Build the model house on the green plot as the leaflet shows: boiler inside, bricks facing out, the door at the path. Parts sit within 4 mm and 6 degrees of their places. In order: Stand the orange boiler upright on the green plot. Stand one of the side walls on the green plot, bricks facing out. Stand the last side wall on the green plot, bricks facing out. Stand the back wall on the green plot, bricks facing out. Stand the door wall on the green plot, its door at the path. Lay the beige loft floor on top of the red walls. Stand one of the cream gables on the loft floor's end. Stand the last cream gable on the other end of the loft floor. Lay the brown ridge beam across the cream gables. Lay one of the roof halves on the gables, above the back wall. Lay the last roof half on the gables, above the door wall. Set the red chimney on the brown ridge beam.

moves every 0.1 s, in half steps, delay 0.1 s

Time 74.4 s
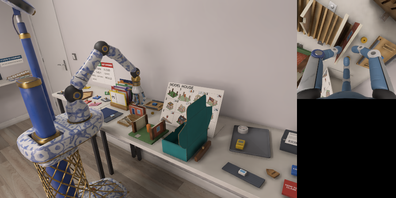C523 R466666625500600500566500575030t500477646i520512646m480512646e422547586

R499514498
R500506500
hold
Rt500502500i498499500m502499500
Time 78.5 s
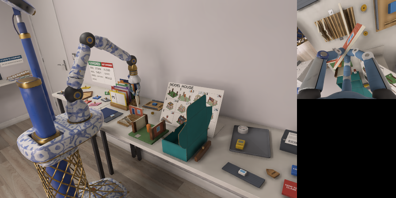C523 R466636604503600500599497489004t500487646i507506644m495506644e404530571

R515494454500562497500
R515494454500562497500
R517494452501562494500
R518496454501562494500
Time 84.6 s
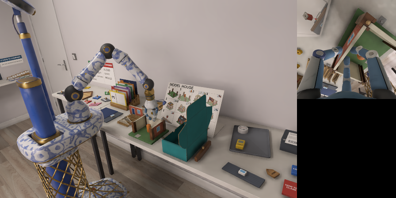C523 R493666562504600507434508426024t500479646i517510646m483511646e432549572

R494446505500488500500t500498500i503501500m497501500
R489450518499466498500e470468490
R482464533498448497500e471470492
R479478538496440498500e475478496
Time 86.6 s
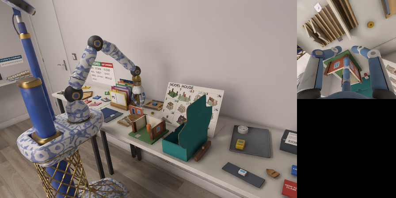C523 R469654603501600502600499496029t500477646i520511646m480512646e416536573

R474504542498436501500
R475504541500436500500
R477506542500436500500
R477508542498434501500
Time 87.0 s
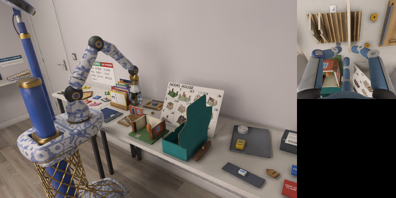C523 R463655612500600501590499544029t500477646i520511646m480512646e417537575

R477512540498438501500
R479516533500444500500
R485520524500458500500
R491522514500476500500
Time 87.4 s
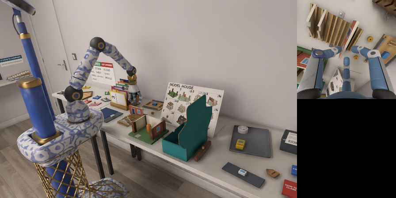C523 R460659618500600500568500573029t500477646i520511646m480512646e418540577

R495518506500490500500
hold
hold
hold
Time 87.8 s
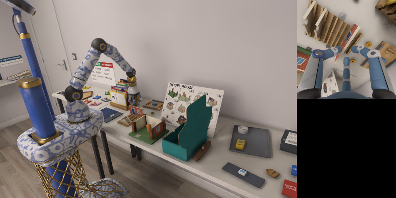C523 R459661619500600500566500575029t500477646i520511646m480512646e419541578

hold
R503516498
R506532495501500502500
R505532496
R502524499
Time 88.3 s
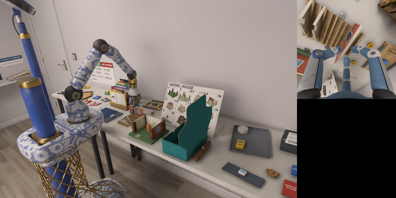C523 R460666618499600500566500575029t500477646i520511646m480512646e422544580

R499512498
R500504500
hold
Rt500502500i498499500m502499500
Rt500505500i496498500m504498500
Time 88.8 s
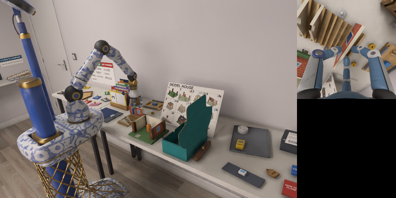C523 R460668618500600500566500575029t500478646i520511646m481511646e423544580

hold
Rt500505500i496498500m504498500
Rt500505500i496498500m504497500
Ri496498500
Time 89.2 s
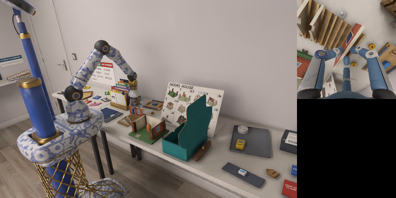C523 R460668618500600500566500575017t500485646i515509646m486509646e423544580

Rt500505500i496498500m504497500
Rt500505500i496497500m504498500
Rt500499500i496497500m500499500
Rt500503499i498498499m503498499
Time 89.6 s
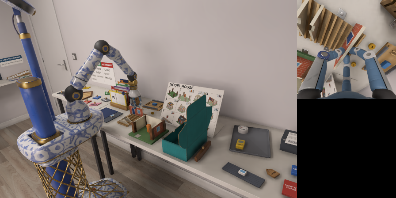C523 R460667618500600501566500575012t500486647i511507647m488508647e423544580

Rt500508496i492495495m508494495
Rt500513493i487492491m515491491
R500498500t500514492i486490490m515490490
R500482500t500514493i490490493m511491493
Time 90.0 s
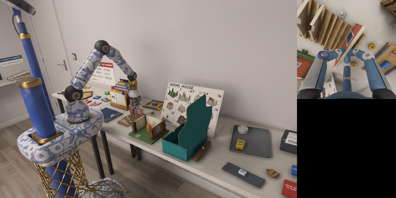C523 R460668618500600500566500575004t500488646i506507644m494507644e423544580

R500464500i492491494m509491494
R500450500m508490494
R500444500i490491493m511491492
R500454500
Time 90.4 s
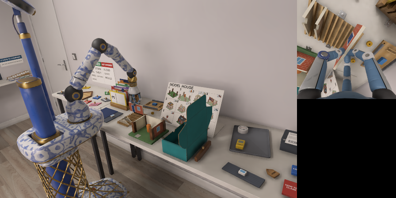C523 R460657618500600501566500575004t500487647i506506644m494506644e419540577

R500470500
R500486500
hold
hold
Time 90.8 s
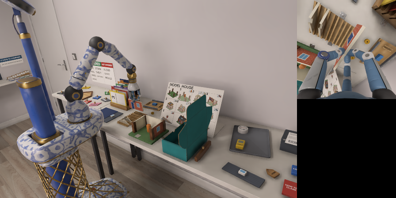C523 R460654618500600500566500575004t500487647i506506644m494506644e417538576

hold
R497474490
R492448473500500503500
R487442442
R485450416501500504500
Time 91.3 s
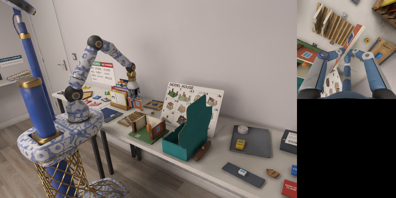C523 R459647614499600501566500575004t500487647i506506644m494506644e412533570

R492462402500500507500
R498470394500500507500
R506478394499500506500
R510482393499500506500
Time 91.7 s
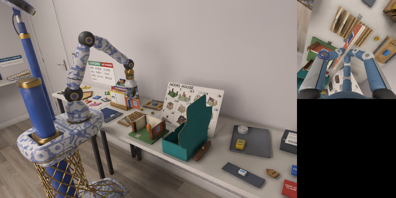C523 R457639593495600502566502575004t500487647i506506644m494506644e405527558

R518486394499500506500
R524488395499500506500
R530490396499500506500
R535492397499500506500
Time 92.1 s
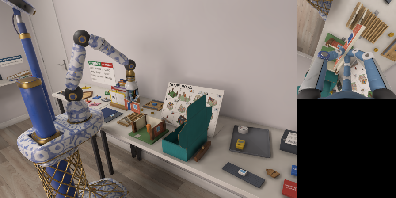C523 R462636567491600502566504575004t500487647i506506644m494506644e404526551

R542494399499500506500
R547498403
R549506416500500503500
R546512431498500504500
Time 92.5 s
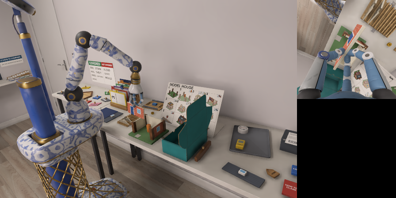C523 R471636546488599503566506575004t500487647i506506644m494506644e412529545

R533516458
R517516480
R508510494
hold
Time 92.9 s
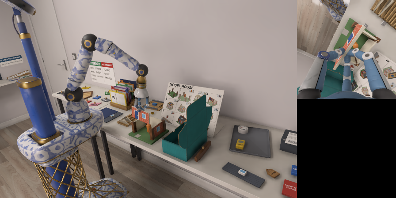C523 R476639540487599502565508575004t500487647i506506644m494506644e418532543

hold
hold
hold
R500512497503500500500
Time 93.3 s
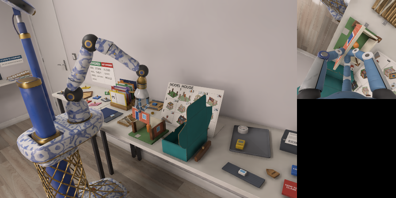C523 R476639540487599501565508575004t500487647i506506644m494506644e417532544

R501522494
R501520494
R502514499
R500514500
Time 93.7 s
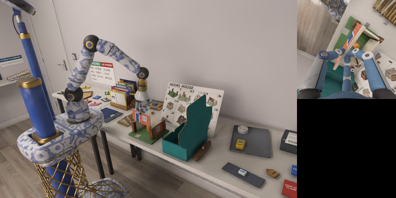C523 R476643539486599503565507575004t500487647i506506644m494506644e420533543

R502514499
R503508498502500499500
R505504496
R500508500496500495500
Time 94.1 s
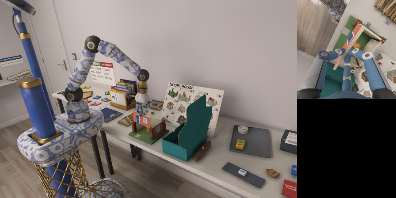C523 R477645538487599503565506575004t500487647i506506644m494506644e421534542

R494514505491500492500
R490514510490500490500
R490512510493500490500
R494508505495500494500
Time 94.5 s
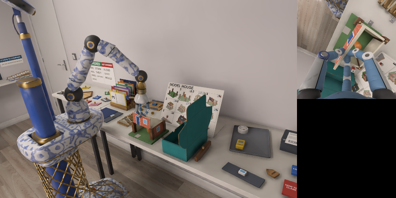C523 R475649540493600497566506575004t500487647i506506644m494506644e419533545

hold
hold
hold
R500526500
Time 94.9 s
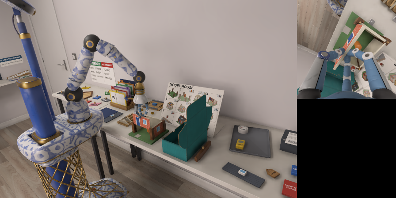C523 R475650540495600496566506575004t500487647i506506644m494506644e419533545

R498552501499500498500
R500566500
R500566500
R500552500
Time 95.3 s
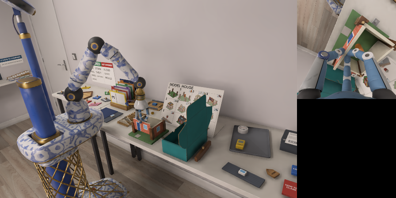C523 R475662540495600496566506575004t500487647i506506644m494506644e426538546

R500534500
R498516501
hold
hold
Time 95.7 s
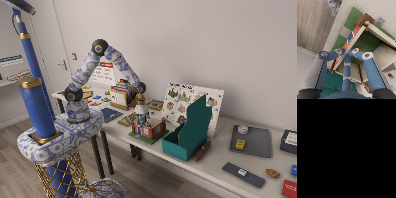C523 R475666540495600496566506575004t500487647i506506644m494506644e429540546

Rt500510495i493494495m508493495
Rt500504498i497498498m503498498
Rt500499500i501500500m499500500
Rt500499500i501501500m499501500
Rt500498500i502501500m498501500
Rt500498500i502501500m498501500
Rt500494499i506502500m494503500
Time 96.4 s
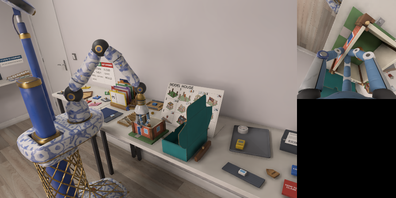C523 R475667540495600496566506575008t500485647i508508644m492508644e429540546

Rt500494500i508503502m492503502
Rt500496500i508502502m492502502
hold
R502496499i503501501m497500501
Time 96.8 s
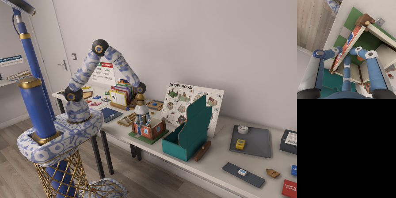C523 R475667540495600496566506575023t500479647i516510646m484510646e429540546

R502476499i502501501m498500501
R504456505500498500500t500498500i504502501m496502501
R519450526500488500500t500492499i508504500m492504500
R537454547501478502500t500488500i511506500m489506500
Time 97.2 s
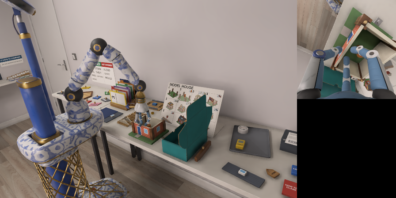C523 R477659542496600496563506577030t500477647i520512647m480511647e425537547

R544470569501468502500
R541484585503462500500
R532494593504460499500
R524498596504460499500
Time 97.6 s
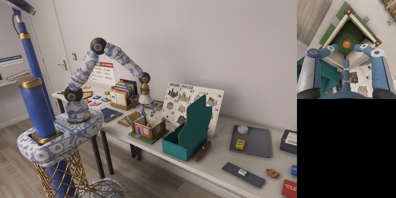C523 R486655559496600496541505591049t500467647i528517646m472516647e428539552

R514500599503460500500e518516524
R506502602503458500500e515518526
R498508598504458499500
R491514599504460499500
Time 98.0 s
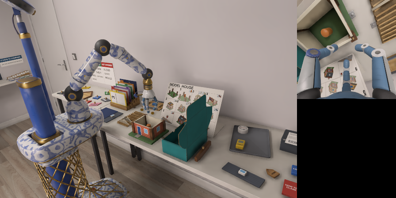C523 R488655578497600497514504599050t500467647i529517646m471516647e431543558

R480522594503460500500
R472532586503460500500
R473544565504464499500
R478550541504472499500
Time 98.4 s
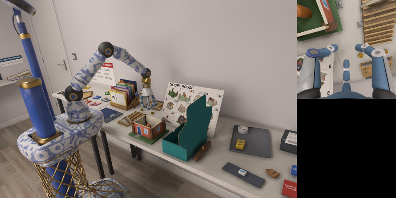C523 R484661598497600498484502599050t500467647i529517646m471516647e434548566

R487542520502484499500
R493528508500494500500
R497514500500498500500
R499504498
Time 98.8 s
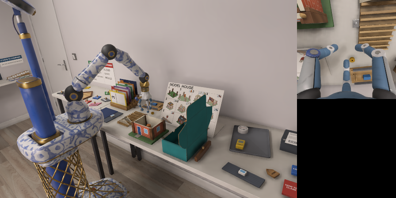C523 R481669602498600498474501597050t500467647i529517646m471516647e436551568

hold
hold
hold
B506500500
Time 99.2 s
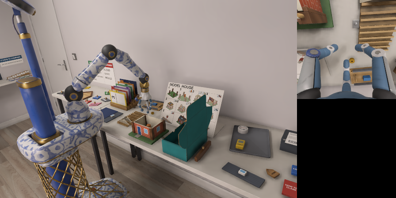C523 R481669602498600498474501597050t500467647i529517646m471516647e436551568

B515500500
B525500500
B531500500
B533500500
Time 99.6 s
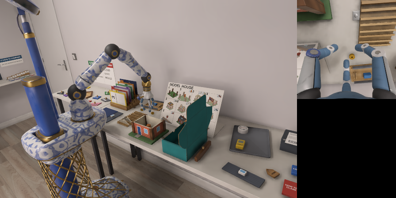C523 R489669610498600498474501597050t500467647i529517646m471516647e442551575

B531500500
B526500500
B517500500
hold
